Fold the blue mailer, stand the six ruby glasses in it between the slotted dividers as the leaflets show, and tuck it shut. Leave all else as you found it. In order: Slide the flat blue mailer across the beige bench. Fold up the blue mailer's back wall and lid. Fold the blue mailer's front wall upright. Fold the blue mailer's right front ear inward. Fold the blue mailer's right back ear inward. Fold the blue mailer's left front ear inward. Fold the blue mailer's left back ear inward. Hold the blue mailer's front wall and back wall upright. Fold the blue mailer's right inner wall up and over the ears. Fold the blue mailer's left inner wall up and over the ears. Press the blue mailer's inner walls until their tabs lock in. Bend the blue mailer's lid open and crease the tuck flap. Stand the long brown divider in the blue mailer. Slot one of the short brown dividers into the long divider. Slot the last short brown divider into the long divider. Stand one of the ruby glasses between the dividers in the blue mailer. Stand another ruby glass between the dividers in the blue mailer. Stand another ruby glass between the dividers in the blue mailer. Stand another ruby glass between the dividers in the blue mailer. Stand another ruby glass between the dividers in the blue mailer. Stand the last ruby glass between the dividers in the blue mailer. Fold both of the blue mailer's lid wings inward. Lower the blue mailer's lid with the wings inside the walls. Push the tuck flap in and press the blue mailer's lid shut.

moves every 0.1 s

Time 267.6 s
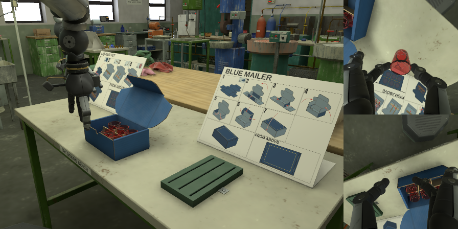C520 R436571445500600500454500589051t500465645i523598633m500534646r477603629e433468378 L406564531509598515407504535041t500531645i523414641m500472646r477414641e376458580

Li500494496m500515496r500494496
Li500494496r500494496
Li500494496r500494496
hold
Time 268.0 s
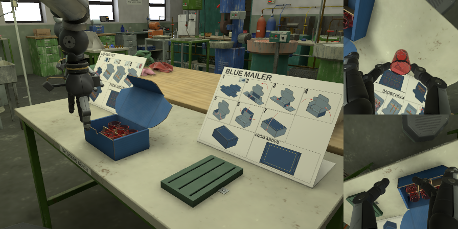C520 R436571445500600500454500589051t500465645i523598633m500534646r477603629e433468378 L406564531509598515407504535041t500531645i523407637m500472646r477406636e376458580

hold
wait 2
L498499502
hold
hold
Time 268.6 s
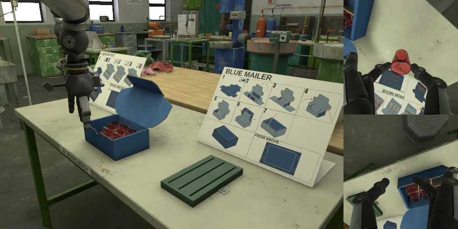C520 R436571445500600500454500589051t500465645i523598633m500534646r477603629e433468378 L406564532509598515407504535041t500531645i523406636m500472646r477405635e376458580

hold
B500498501
B500491504
B499481508
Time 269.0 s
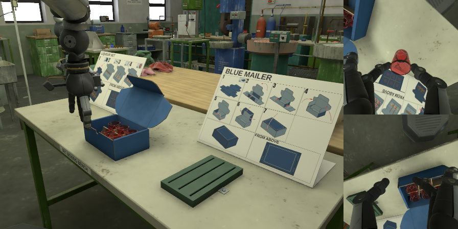C520 R437570444500600500453500588051t500465645i523598633m500534646r477603629e434468377 L406564531509598515406504535041t500531645i523406636m500472646r477405635e376458579

B499471513
B499462517
B499455521
R500500499 B499448524
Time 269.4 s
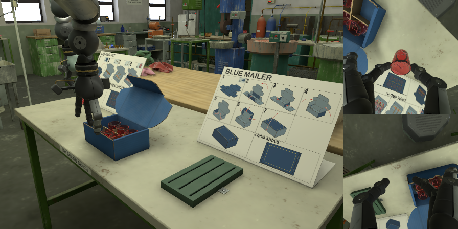C520 R447571435500600500448500586051t500465645i523598633m500534646r477603629e446468369 L411564520509598515404504529041t500531645i523406636m500472646r477405635e378458568

B499443526
B499440527
B499439528
B499438529
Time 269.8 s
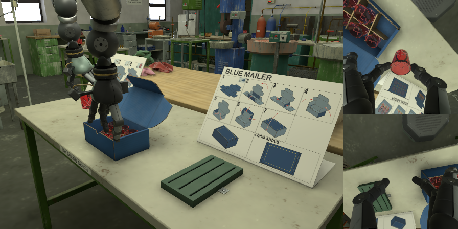C520 R462571423500600500441500581051t500465645i523598633m500534646r477603629e466468358 L420564504507598516402504521041t500531645i523406636m500472646r477405635e383458550

B499440528
B499445525
B499449523
B499455521
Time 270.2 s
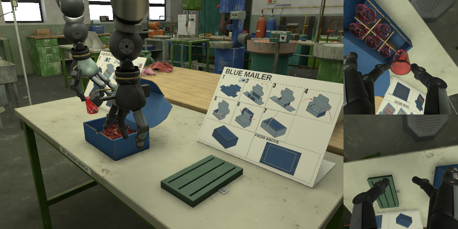C520 R477571413500600500435500576051t500465645i523598633m500534646r477603629e487468349 L429564491506598517401504514041t500531645i523406636m500472646r477405635e388458534

B499462518
B499472513
B499482508
B500491504
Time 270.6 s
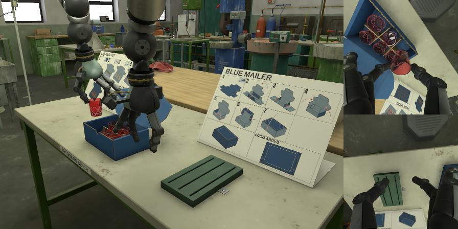C520 R485571409500600500433500574051t500465645i523598633m500534646r477603629e498468344 L434564485505598517401503510041t500531645i523406636m500472646r477405635e392458525

hold
hold
hold
hold
